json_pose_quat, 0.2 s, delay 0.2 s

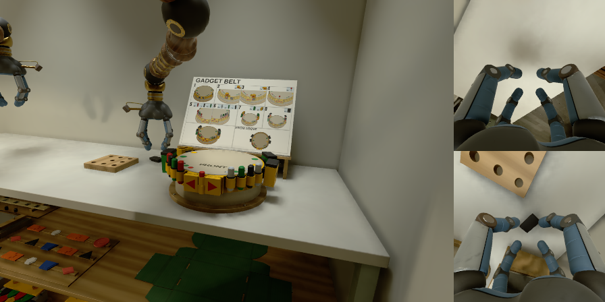R 736 -83 72, -1 0 -100, 95 -32 -1, 62, tips 0 -41 179, 40 0 179, 0 41 178, -40 0 178. L 640 519 216, 0 0 -100, 0 -100 0, 50, tips 0 35 179, 34 0 178, 0 -35 179, -35 0 179. Base. Camera -138 -578 303, 95 21 -25, 23 -97 4
{"right": {"position": [0.736, -0.083, 0.072], "rotation": [0.004, -0.813, -0.582, 0.004], "gripper": 0.062, "thumb": [0.000, -0.041, 0.179], "index": [0.040, 0.000, 0.179], "middle": [0.000, 0.041, 0.178], "ring": [-0.040, 0.000, 0.178]}, "left": {"position": [0.640, 0.519, 0.216], "rotation": [0.001, 1.000, 0.000, -0.001], "gripper": 0.050, "thumb": [0.000, 0.035, 0.179], "index": [0.034, 0.000, 0.178], "middle": [0.000, -0.035, 0.179], "ring": [-0.035, 0.000, 0.179]}, "base": [0.000, 0.000, 0.000]}

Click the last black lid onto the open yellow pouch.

{"right": {"position": [0.737, -0.084, 0.069], "rotation": [0.002, -0.815, -0.579, 0.002]}, "left": {"index": [0.035, 0.000, 0.178], "middle": [0.000, -0.035, 0.178], "ring": [-0.035, 0.000, 0.178]}}
